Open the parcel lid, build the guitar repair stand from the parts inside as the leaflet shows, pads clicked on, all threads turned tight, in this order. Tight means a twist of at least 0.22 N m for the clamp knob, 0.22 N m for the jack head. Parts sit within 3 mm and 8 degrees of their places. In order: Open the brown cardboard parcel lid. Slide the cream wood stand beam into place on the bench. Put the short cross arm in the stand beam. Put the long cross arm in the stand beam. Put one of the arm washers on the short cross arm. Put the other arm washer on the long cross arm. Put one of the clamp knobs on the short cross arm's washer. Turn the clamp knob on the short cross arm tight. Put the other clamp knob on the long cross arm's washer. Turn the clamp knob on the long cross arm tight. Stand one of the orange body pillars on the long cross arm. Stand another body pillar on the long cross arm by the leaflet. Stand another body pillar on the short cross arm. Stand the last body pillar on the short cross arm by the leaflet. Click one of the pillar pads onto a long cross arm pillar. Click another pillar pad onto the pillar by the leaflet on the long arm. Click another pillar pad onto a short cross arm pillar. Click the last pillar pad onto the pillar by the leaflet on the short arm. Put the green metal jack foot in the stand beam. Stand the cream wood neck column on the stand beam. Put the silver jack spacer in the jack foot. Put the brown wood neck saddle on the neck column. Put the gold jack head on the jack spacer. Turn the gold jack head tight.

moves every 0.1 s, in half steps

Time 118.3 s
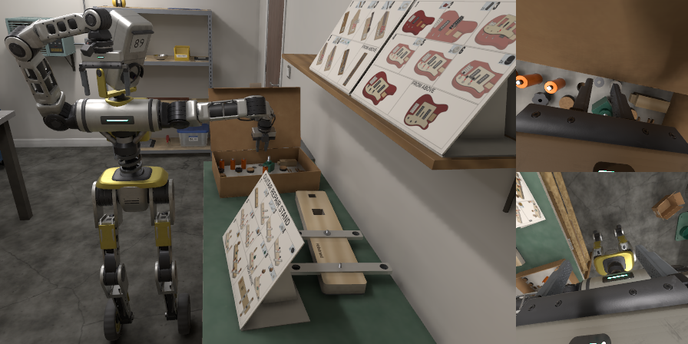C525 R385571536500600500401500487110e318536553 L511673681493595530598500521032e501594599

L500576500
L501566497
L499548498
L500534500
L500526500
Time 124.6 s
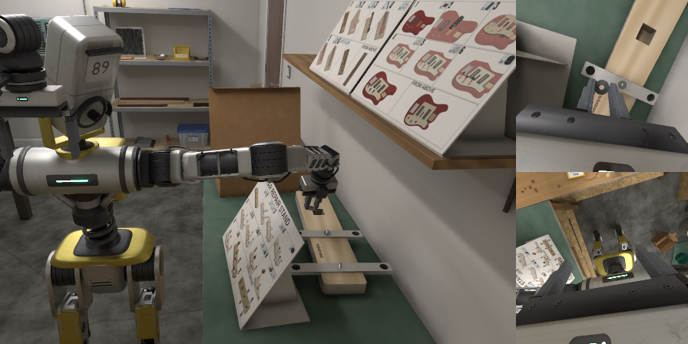C525 R400571409500600500401500488110e333536429 L550655515492595530597500525024e509584446

B508500500
hold
hold
hold
hold
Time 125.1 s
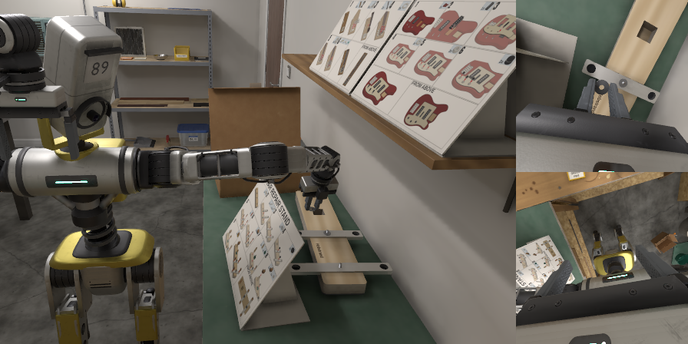C525 R400571409500600500401500488110e333536428 L550655514492595530597500525024e510584444

hold
hold
L501502497
L511512478
L521524456500498500500
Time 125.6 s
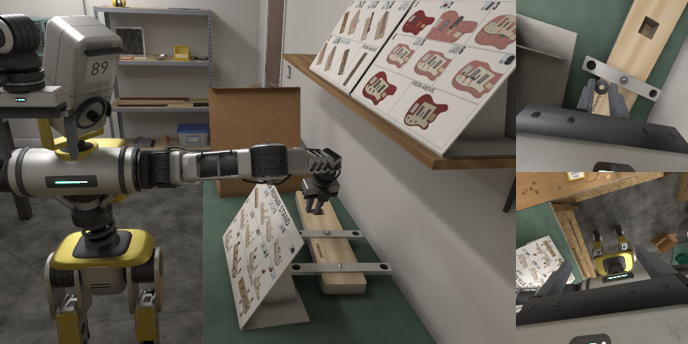C525 R400571409500600500401500488110e333536427 L552657511492595530597500525024e509584444

L532534434500496500500
L539542418
L542546412500496500500
L542548412
L541546413499496498500
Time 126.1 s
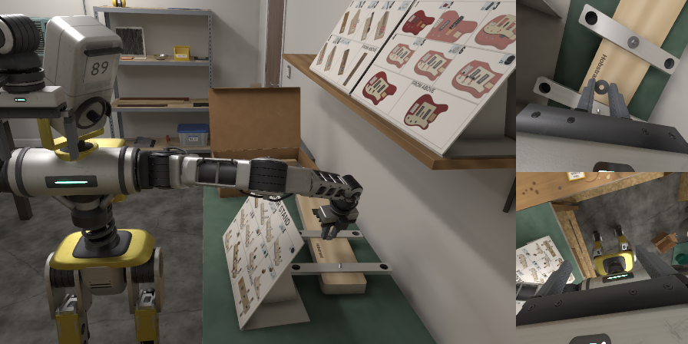C525 R400571409500600500401500488110e333536427 L563669489491595530596500528024e509591439

L539544418
L531536432497498499500
L523526451497498499500
L513512474
hold
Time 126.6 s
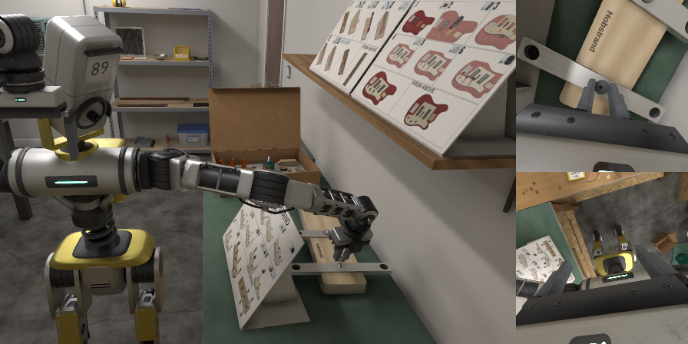C525 R400571409500600500401500488110e333536427 L570676475491595529595500530024e510599439

L500500500500500500500
hold
hold
L499504498
L501508497
L503510496
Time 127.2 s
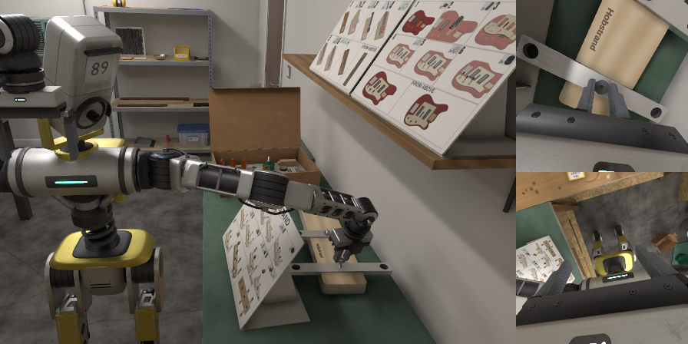C525 R400571409500600500401500488110e333536427 L570677475491595529595500530024e510600439

L501510497
L501510497
L501510497
hold
L500504500
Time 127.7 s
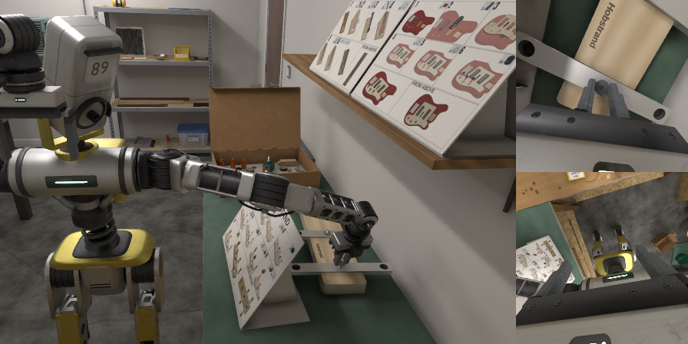C525 R400571409500600500401500488110e333536427 L570679474491595529595500530024e510601439

hold
L501502502
hold
L498502501
hold
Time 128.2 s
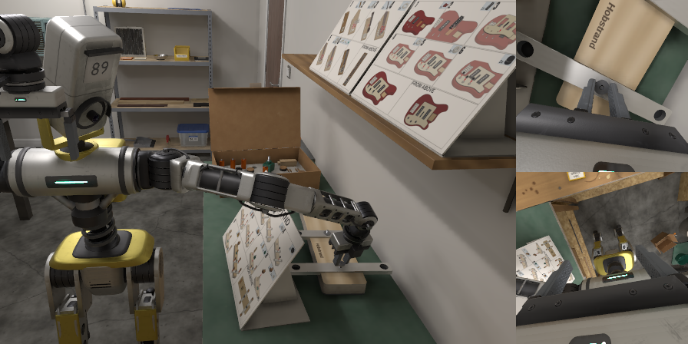C525 R400571409500600500401500488110e333536427 L570680475491595529595500530024e510601439

L499502498
hold
L502504499
L502508499
L500510500
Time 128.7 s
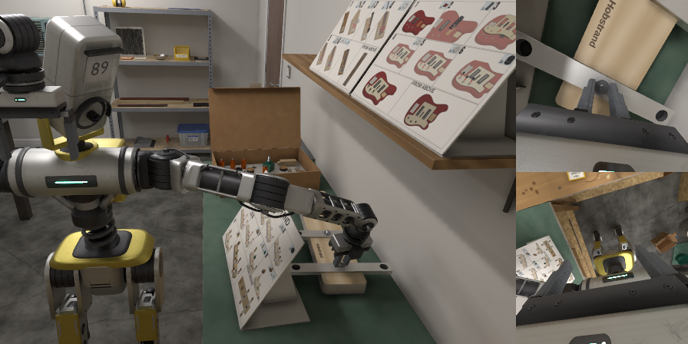C525 R400571409500600500401500488110e333536427 L570681474491595529595500530024e511602440

L500510500
L500510500
L500508500
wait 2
L500502500
hold
